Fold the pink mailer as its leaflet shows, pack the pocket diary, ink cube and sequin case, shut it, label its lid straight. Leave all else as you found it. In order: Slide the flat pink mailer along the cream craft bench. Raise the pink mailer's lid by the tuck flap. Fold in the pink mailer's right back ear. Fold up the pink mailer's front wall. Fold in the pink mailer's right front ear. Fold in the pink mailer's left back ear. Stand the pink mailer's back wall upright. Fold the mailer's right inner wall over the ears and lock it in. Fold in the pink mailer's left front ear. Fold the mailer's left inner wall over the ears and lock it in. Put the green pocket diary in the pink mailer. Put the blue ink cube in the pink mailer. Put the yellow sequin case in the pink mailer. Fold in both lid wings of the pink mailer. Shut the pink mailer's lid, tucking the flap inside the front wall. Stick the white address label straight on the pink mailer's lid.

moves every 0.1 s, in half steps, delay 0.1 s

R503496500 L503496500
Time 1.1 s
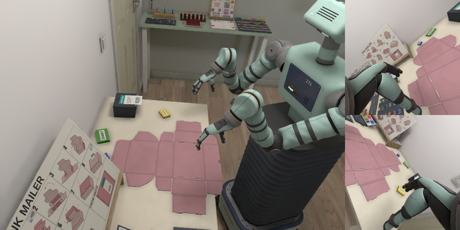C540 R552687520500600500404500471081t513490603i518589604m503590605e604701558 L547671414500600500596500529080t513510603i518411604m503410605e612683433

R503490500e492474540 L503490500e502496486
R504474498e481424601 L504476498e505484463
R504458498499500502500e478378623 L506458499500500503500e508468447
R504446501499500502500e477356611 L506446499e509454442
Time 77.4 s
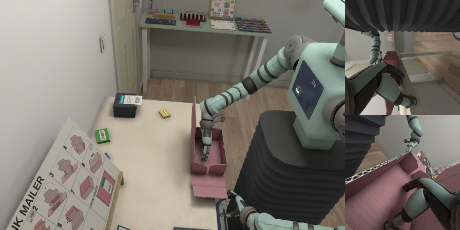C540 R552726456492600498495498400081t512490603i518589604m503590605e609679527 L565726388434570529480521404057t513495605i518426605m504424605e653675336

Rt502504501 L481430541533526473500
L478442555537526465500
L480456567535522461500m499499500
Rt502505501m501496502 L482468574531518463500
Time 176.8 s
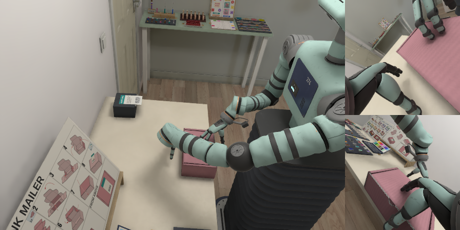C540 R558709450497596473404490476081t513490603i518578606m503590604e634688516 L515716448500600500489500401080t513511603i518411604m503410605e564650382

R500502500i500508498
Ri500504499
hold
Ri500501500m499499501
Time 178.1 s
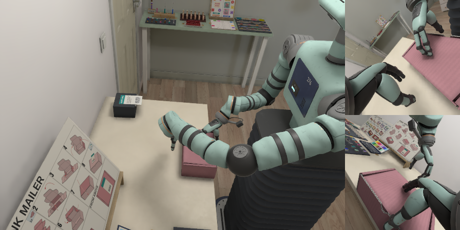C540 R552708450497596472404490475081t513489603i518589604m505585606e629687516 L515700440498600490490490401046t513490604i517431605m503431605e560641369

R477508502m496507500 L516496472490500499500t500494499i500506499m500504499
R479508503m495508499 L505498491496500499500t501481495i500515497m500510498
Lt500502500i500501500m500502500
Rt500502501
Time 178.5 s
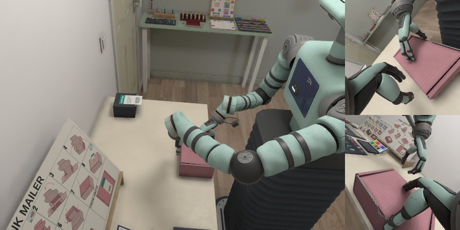C540 R548709450497596472404490475081t513488603i518589604m504592605e624687517 L519699432498598481490481402032t513480603i517438605m503434605e560638363

Rm496501500 Lm500498501
Rt499503501m496500500
R499502502t499502501i500494501m498495501 L500498500
R503484505503496500500i500489501m500488500
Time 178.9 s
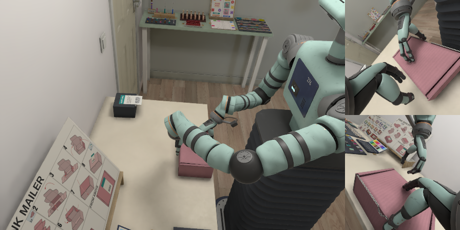C540 R547709450497596472404490475081t513488603i518589604m503593605e624687517 L519699432498598481490481402038t513485604i517435605m503435605e560638363

R504462511506490502500i500486501m500485501
R495454522511480509500i500488500m501488500
R483460536517468514500t500499500i500495500m500488500
R465472551522456521500i500496500m500495500
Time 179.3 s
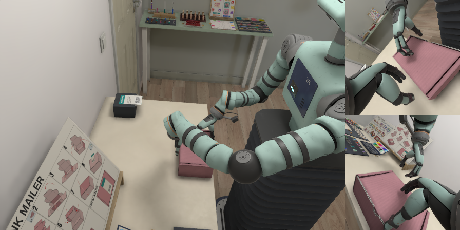C540 R546702454495598478408487463073t513490603i518573605m503578605e618683524 L519699432498598481490481402039t513486604i517435605m503435605e560638363

R450482565525446526500m500495500
R443488572528442526500t500508502i500495500m500499500
R441488573528442526500t500524504i499486499m500494499
R444488573527442527500t500504501i500501500m500499500
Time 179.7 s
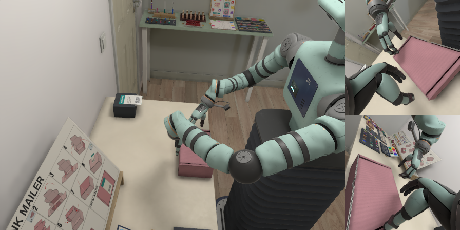C540 R536699467485598492429483431069t513490603i518571605m503573605e608672539 L519699432498598481490481402039t513486604i517435605m503435605e560638363

R445488572527442527500t500503499i500504500e462430549
R445488572529444527500t500502498
R444490570531444528500t500507499
R446494567532444527500t500509501i500493500m500496500
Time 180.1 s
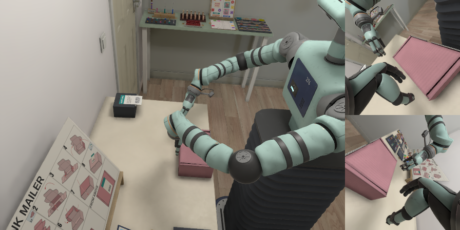C540 R523697483466594502468490406057t513501605i518570605m503571605e599657551 L519699433498598481490481402039t513486604i517435605m503435605e560638363

R452498561535444527500t501523499i500483498m500491499
R458502553541446526500t500502500i500499500m500499500
R462508549543450526500t500497499i500507500m500503500
R465512541546454526500
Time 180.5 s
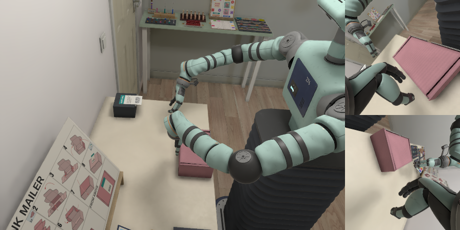C540 R511697498446584507509514401033t513517605i518560605m503566605e593649552 L519700433498598481490481402039t513486604i517435605m503435605e560638363

R468514538549456525500i500506500
R469514537550456524500
R471516538550456524500
R469516540549458525500
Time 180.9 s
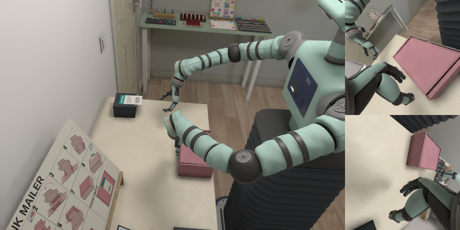C540 R501700508426567512537555426050t513508604i518571605m503571605e587647549 L519699433498598481490481402039t513486604i517435605m503435605e560638363

R469516540549458525500
R469516540549458525500
R467516540549456525500
R465518541549456525500
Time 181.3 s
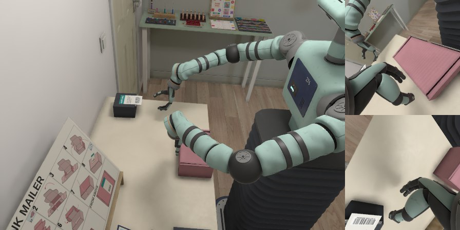C540 R494704516414550508543581460050t513508604i518571605m503571605e586647547 L519699433498598481490481402039t513486604i517435605m503435605e560638363

R463520542545460524500
R459520536528476516500
R458518528512490507500
R474510515505498504500
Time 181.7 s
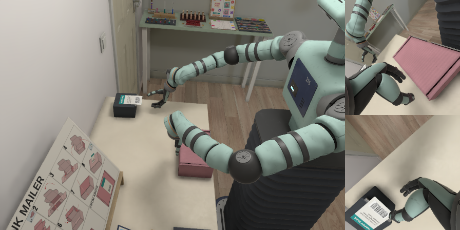C540 R485708525407535496535594498050t513508604i518571605m503571605e584648544 L519699433498598481490481402039t513486604i517435605m503435605e560638363

hold
R501496498
hold
hold
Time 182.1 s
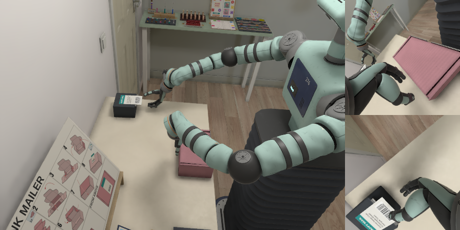C540 R481710527406534495534594501050t513508604i518571605m503571605e582649541 L519699433498598481490481402039t513486604i517435605m503435605e560638363

hold
hold
R503496497
R503494497
hold
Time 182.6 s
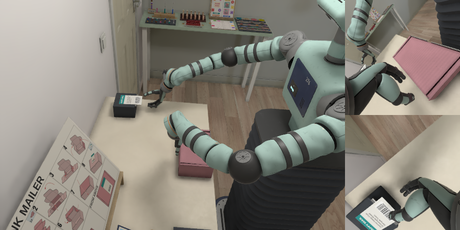C540 R481710527406534495534594500050t513508604i518571605m503571605e582649541 L519700433498598481490481402039t513486604i517435605m503435605e560638363

hold
R501496498
hold
R494496498t500506500i500495500m500495500
R481496497
R470498496t500506500i500495500m500495500
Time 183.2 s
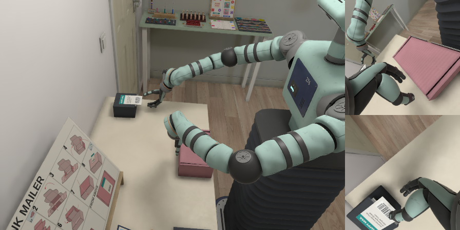C540 R480710527406534495534594500046t513510604i518569605m503569605e580648539 L519699433498598481490481402039t513486604i517435605m503435605e560638363

R464498493t500505500i500495500m500495500
R467496493t500504500i500495500m500495500
R474496497t500504500i500495500m500495500
R486496498t500504500i500495500m500495500
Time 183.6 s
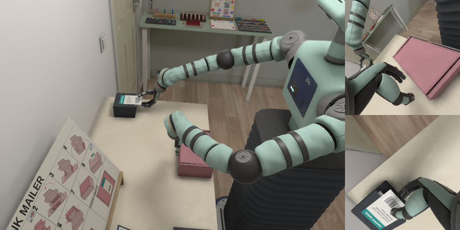C540 R472710526406534495534594500034t513516604i518563605m503562605e572647528 L519700433498598481490481402039t513486604i517435605m503435605e560638363

R497494497t500504500i500495500m500495500
R504492498500500500500t500504500i500495500m500495500
R506490499t500504500i500495500m500495500
Rt500504500i500495500m500495500
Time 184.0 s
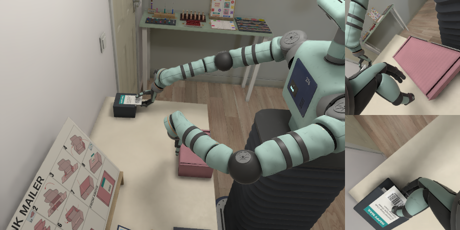C540 R470710526406534495534594500025t513520604i518558605m503557605e571646526 L519699433498598481490481402039t513486604i517435605m503435605e560638363

R504492498t500504500i500495500m500495500
R503490497t500504500i500495500m500495500
R504490498t500504500i500494500m500495500
R504492498t500505500i500494500m500495500
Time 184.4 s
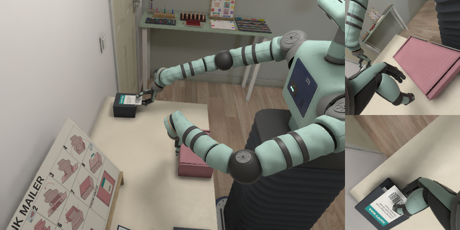C540 R470709526406534495534594500015t513524605i518552606m503551605e572646527 L519699433498598481490481402039t513486604i517435605m503435605e560638363

R504492498t500505500i500494500m500495500
Rt500505500i500494500m500495500
Rt500505500i500495500m500495500
Rt500505500
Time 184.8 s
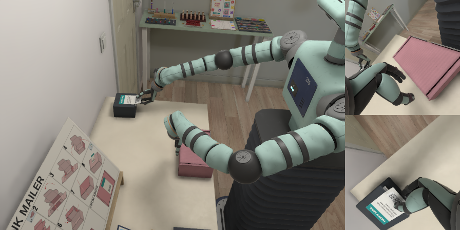C540 R470708526406534495534594500004t513529605i518545606m503545605e572646527 L519699433498598481490481402039t513486604i517435605m503435605e560638363

Rt500505500
Rt500503499i500497499m500499499
Rt500508497i499493498m500497498
R508490499501500506500t501512495i499490496m501495497
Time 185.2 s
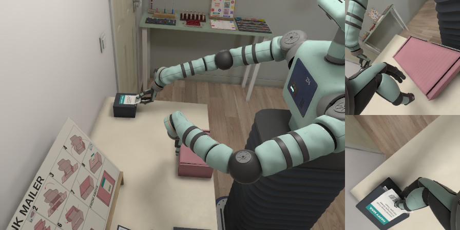C540 R470708526406534495534594500000t513532605i518543606m503543606e572646527 L519699433498598481490481402039t513486604i517435605m503435605e560638363

R517478498501500511500t501513495i499490496
R528468495500500516500t501514495i499491496m501495498
R540464486499500520500t501515494i499493497
R542466481499500520500
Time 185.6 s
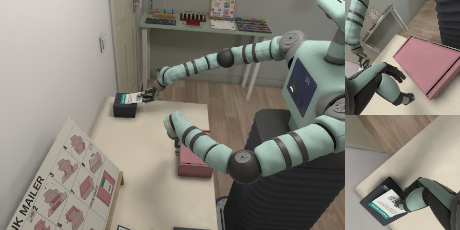C540 R473705526404527495527596501000t513532605i518540605m504542605e577647536 L519700433498598481490481402039t513486604i517435605m503435605e560638363

R540470477500500518500t502515494
R529478480500498513500
R513488490499498507500
hold
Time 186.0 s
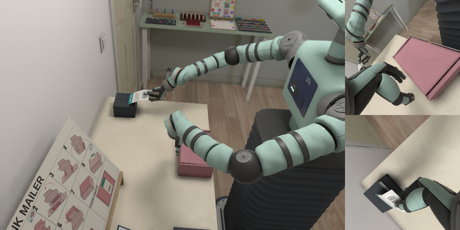C540 R481698522401514495514599501000t513532605i518539605m504542605e586649546 L519699433498598481490481402039t513486604i517435605m503435605e560638363

R501496498
hold
R515496489
R534496471499500502500
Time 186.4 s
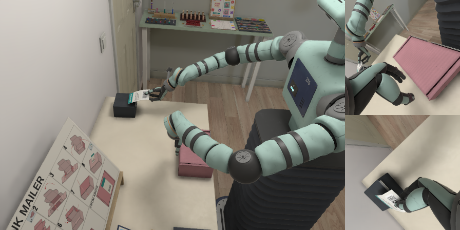C540 R481698521401514495514599500000t513532604i518539605m504542605e587650546 L519700433498598481490481402039t513486604i517435605m503435605e560638363

R553496453497502500500
R566496440496502502500
R574496434497502503500
R576496434497502503500
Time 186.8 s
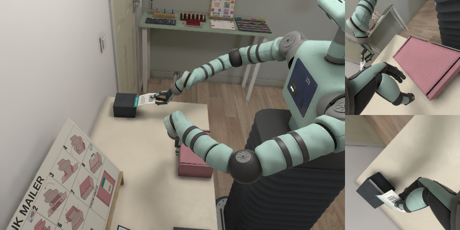C540 R491698512401513496513599498000t513532604i518539605m504542605e592654548 L519699433498598481490481402039t513486604i517435605m503435605e560638363

R575496432
R574496434497500503500e534542484
R574496434497502503500
R576496434497502503500t503515494i499495498m500494497
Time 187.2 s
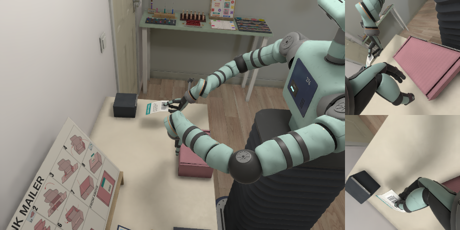C540 R507698498401511497511599497000t513532604i518539605m504542605e600662547 L519699433498598481490481402039t513486604i517435605m503435605e560638363

R576496434
R574496434497502503500
R574496434
R575498435496502502500
